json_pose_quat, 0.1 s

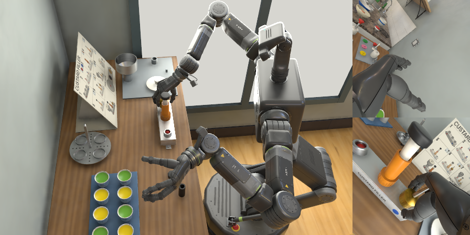R 501 -85 62, 11 5 -99, 87 48 13, 53, tips 15 13 125, 24 81 126, 6 81 125, -10 40 65, -22 39 60. L 475 558 400, 98 19 2, 18 -98 3, 96, tips 15 12 123, 21 -106 124, 4 -106 125, -13 -107 122, -28 -104 102. Base. Camera 342 1149 1302, 6 -68 -73, -99 -10 1
{"right": {"position": [0.501, -0.085, 0.062], "rotation": [0.035, 0.506, 0.860, 0.052], "gripper": 0.053, "thumb": [0.015, 0.013, 0.125], "index": [0.024, 0.081, 0.126], "middle": [0.006, 0.081, 0.125], "ring": [-0.010, 0.040, 0.065], "little": [-0.022, 0.039, 0.060]}, "left": {"position": [0.475, 0.558, 0.400], "rotation": [0.057, -0.696, -0.074, -0.712], "gripper": 0.096, "thumb": [0.015, 0.012, 0.123], "index": [0.021, -0.106, 0.124], "middle": [0.004, -0.106, 0.125], "ring": [-0.013, -0.107, 0.122], "little": [-0.028, -0.104, 0.102]}, "base": [0.000, 0.000, 0.000]}

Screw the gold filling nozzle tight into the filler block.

{"right": {"position": [0.503, -0.085, 0.065], "rotation": [0.027, 0.381, 0.922, 0.060], "gripper": 0.054}, "left": {"position": [0.476, 0.559, 0.400], "rotation": [0.057, -0.697, -0.075, -0.711]}}
